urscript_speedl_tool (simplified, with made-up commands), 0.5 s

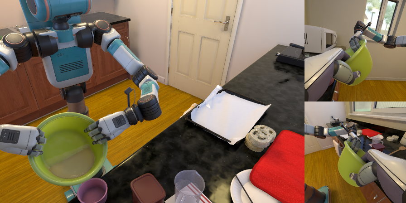R -346 463 490, -1 79 62, 100 3 -3, 0, tips 15 38 122, 20 55 121, 5 49 122, -12 50 119, -28 66 108. L -210 496 567, -79 58 18, 43 32 85, 1, tips 16 -40 122, 21 -61 122, 4 -52 122, -12 -50 118, -28 -66 108. Camera 640, 0 55 83, 100 -1 0

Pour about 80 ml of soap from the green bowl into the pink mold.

right: speedl(in_tool([0.000, -0.001, 0.001, 0.00, 0.00, 0.00]), a=5)
right: rq_move(255)
right: set_thumb([0.000, 0.000, 0.000])
right: set_index([0.000, 0.000, 0.000])
right: set_middle([0.000, 0.000, 0.000])
right: set_ring([0.000, 0.000, 0.000])
right: set_little([0.000, 0.000, 0.000])
left: speedl(in_tool([0.000, 0.000, 0.000, 0.00, 0.00, 0.00]), a=5)
left: rq_move(255)
left: set_thumb([0.000, 0.000, 0.000])
left: set_index([0.000, 0.000, 0.000])
left: set_middle([0.000, 0.000, 0.000])
left: set_ring([0.000, 0.000, 0.000])
left: set_little([0.000, 0.000, 0.000])
